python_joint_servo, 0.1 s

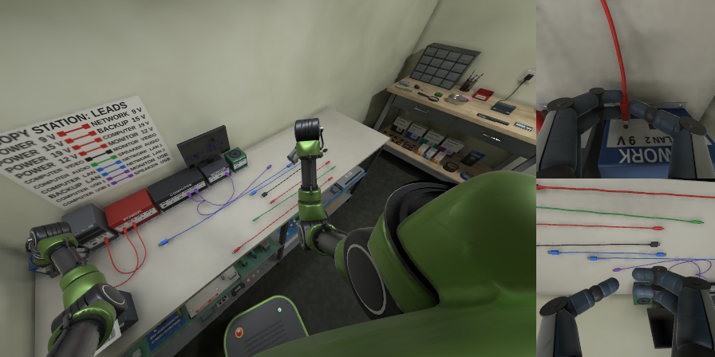R joints 17 24 118 -21 -102 -135, 584 -382 1106, 27 12 -96, -39 92 0, 16, tips 0 -17 130, 12 16 131, -12 16 131. L joints 30 36 58 -39 -76 -103, 605 595 880, 8 5 -100, -18 98 4, 5, tips 0 11 128, 12 -11 130, -12 -11 130. Torso joints 660. Base. Head -24 50. Camera 106 -31 1661, 58 -26 -77, -41 -91 0
right.servo_j([0.290, 0.424, 2.051, -0.366, -1.788, -2.357])
right.gripper.move(0.016)
right.move_thumb(0.000, -0.017, 0.130)
right.move_index(0.012, 0.016, 0.131)
right.move_middle(-0.012, 0.016, 0.131)
left.servo_j([0.516, 0.624, 1.005, -0.682, -1.328, -1.802])
left.gripper.move(0.005)
left.move_thumb(0.000, 0.011, 0.128)
left.move_index(0.012, -0.011, 0.130)
left.move_middle(-0.012, -0.011, 0.130)
torso.move(0.660)
base.move(0.000, 0.000, 0.000)
head.move(-0.420, 0.874)

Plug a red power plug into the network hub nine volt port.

right.move_index(0.012, 0.017, 0.131)
right.move_middle(-0.012, 0.017, 0.131)
left.servo_j([0.524, 0.599, 1.040, -0.656, -1.261, -1.825])
left.gripper.move(0.000)
left.move_thumb(0.000, 0.003, 0.124)
left.move_index(0.012, -0.005, 0.127)
left.move_middle(-0.012, -0.003, 0.126)
base.move(0.000, 0.000, -0.001)
